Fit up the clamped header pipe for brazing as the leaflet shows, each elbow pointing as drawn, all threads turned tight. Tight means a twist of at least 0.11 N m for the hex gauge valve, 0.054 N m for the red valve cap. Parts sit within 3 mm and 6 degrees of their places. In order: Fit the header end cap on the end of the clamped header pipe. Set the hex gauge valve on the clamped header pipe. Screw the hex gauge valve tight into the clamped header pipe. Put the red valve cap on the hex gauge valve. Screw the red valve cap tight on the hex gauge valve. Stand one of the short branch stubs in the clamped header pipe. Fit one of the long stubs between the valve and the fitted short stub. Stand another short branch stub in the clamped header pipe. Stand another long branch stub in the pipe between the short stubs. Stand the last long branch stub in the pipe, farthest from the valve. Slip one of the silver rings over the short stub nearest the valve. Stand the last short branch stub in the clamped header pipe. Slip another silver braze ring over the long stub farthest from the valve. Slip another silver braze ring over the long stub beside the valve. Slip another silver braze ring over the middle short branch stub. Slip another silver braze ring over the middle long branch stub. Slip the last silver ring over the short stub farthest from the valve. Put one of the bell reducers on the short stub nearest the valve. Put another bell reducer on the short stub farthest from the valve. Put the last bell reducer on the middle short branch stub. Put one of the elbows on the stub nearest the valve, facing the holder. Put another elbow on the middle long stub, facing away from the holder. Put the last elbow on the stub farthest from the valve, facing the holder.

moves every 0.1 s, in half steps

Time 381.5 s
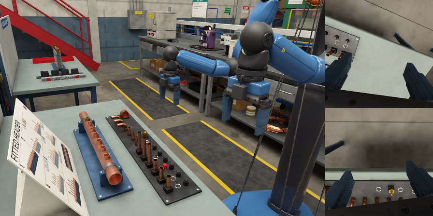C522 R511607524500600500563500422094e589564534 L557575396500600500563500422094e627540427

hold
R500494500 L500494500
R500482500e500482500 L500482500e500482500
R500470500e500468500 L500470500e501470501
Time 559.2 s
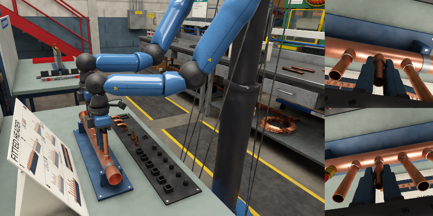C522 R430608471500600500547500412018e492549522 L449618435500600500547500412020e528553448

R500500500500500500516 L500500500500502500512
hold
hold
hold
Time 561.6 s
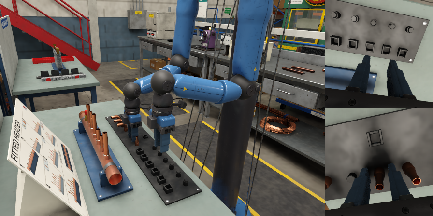C522 R470641490500600500547500412034e523564547 L503612425500600500547500412032e575564456

hold
hold
L500500500
R500500500500500500466
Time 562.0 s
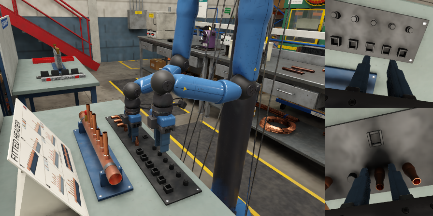C522 R470641490500600500547500412034e523564547 L503612425500600500547500412032e575564456

hold
hold
hold
hold
hold
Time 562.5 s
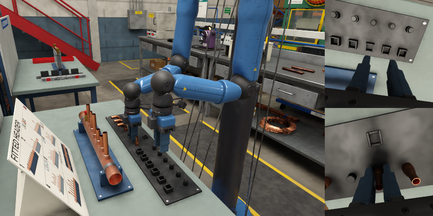C522 R470641490500600500547500412018e523564547 L503612425500600500547500412032e575564456

R500492500
R500478500
R497464495
R493456483
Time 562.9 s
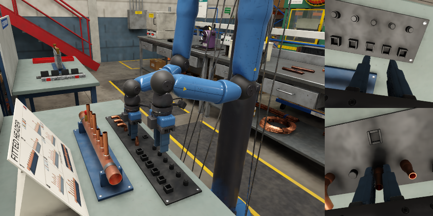C522 R470637489500600500547500411018e523564547 L503612425500600500547500412032e575564456

R487450464
R478448440
R473448425
R471448421
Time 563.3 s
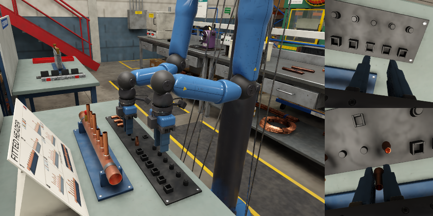C522 R465625477500600500546500411018e517562538 L503612425500600500547500412032e575564456

R470450420
R470450420
R470448420
R471448421
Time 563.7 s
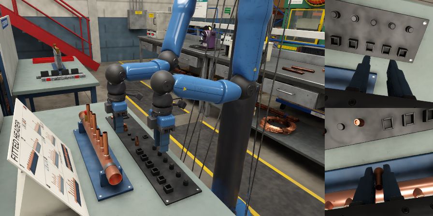C522 R458614459500600500547500411018e507555523 L503612425500600500547500412032e575564456

R473450419
R470452420
R472460427
R476472436
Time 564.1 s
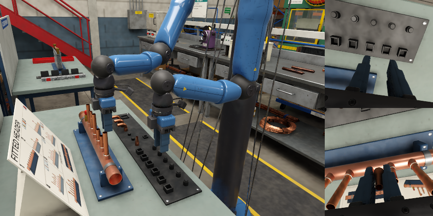C522 R452604442500600500546500411018e498544507 L503612425500600500547500412032e575564456

R483488453
R491502474
R497508492
R499504499
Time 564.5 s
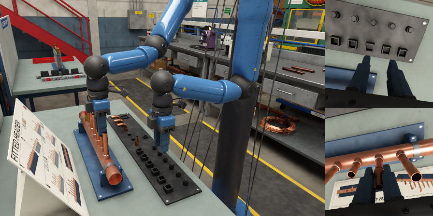C522 R449604435500600500547500412018e494537501 L503612425500600500547500412032e575564456

hold
hold
R500504500
R500508500
